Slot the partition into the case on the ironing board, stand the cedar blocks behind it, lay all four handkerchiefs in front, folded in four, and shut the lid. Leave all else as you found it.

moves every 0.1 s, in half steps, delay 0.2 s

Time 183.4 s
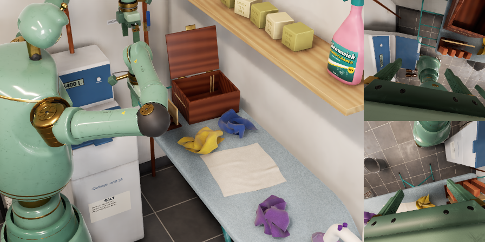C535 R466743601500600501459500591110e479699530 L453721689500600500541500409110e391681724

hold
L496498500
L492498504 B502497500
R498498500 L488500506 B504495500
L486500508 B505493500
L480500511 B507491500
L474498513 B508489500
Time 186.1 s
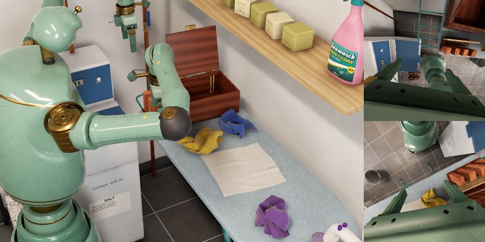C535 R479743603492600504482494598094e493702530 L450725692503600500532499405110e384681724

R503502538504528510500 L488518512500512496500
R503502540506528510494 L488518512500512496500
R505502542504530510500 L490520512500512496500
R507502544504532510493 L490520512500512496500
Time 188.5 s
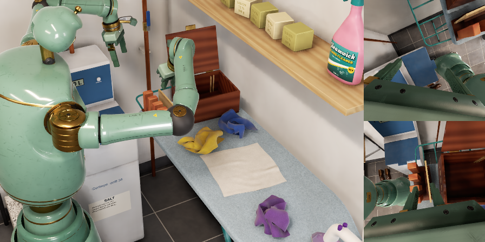C535 R487746652476587543587499550030e496721560 L439749707516599497483500401110e363706735

hold
R500500498
hold
hold
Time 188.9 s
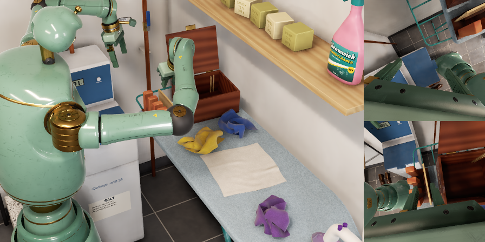C535 R487746654477587544589500546030e496721561 L439750708517598497481500402110e362707735

R496506508504500502500
R492516518508500504497
R489524524512500506500
R487528528516500508500
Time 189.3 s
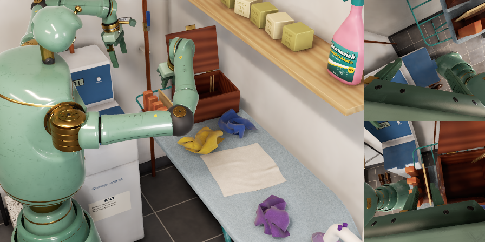C535 R487747655477586545589500546030e496722561 L439750708517598497481500402110e362707735

R487530532516502508500
R487530532516502508497
R487524528514500508500e490546508
R491518520510500506500e490538506
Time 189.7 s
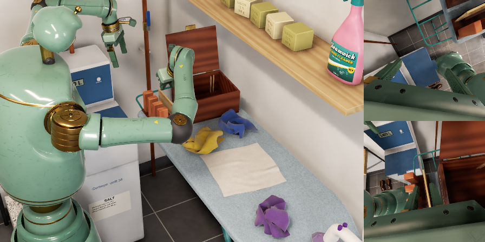C535 R485753661473580554589500545027e495731562 L439750708517598497481500402110e362707735

R494510510506500502500
R498502504
hold
hold
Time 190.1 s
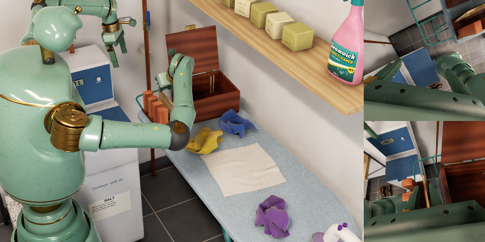C535 R483757665470575559589500545024e493738564 L439750708517598497481500402110e362707735

R498506500
R498514500
R498522498500502500500
R500526498
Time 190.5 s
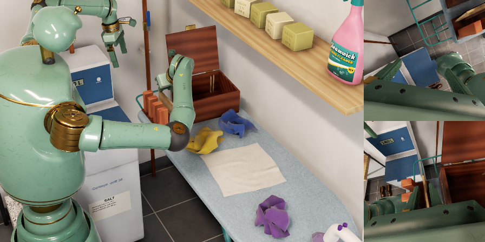C535 R483758666470574560589500545024e493738564 L439750708517598497481500402110e362707735

R500528500
R500528500
R498524500
R500520500
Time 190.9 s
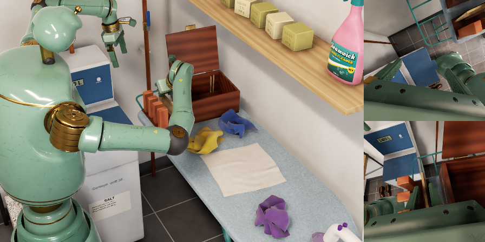C535 R483764666470574560590500544024e492741563 L439750708517598497481500402110e362707735

hold
R498502498
hold
hold
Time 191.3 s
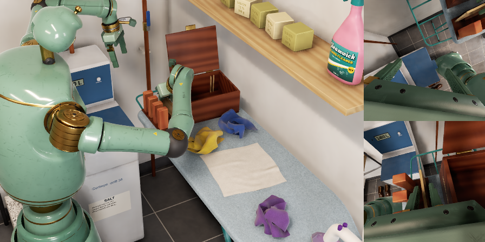C535 R483767666470574560590500544024e492743563 L439750708517598497481500402110e362707735

R500500500
hold
R500498500500500502476
hold
hold
